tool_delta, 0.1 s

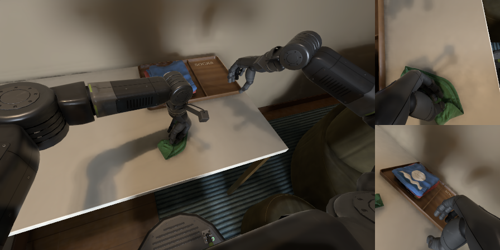R 201 372 474, -11 99 5, -49 -10 87, 43, tips 15 18 124, 21 76 125, 4 76 125, -13 76 122, -28 79 109. L -23 507 309, -40 81 -43, -55 -58 -60, 6, tips 15 -37 124, 21 -57 125, 4 -58 125, -13 -57 122, -28 -58 109. Base. Head -17 49. Camera 1326, 4 80 60, 100 -5 0

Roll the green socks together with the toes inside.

R500500500500500500499t500500500i500499500m500500500r500500500l500499500 L501504497500499502510t500507501i500494501m500494501r500493500l500493500 B500500500
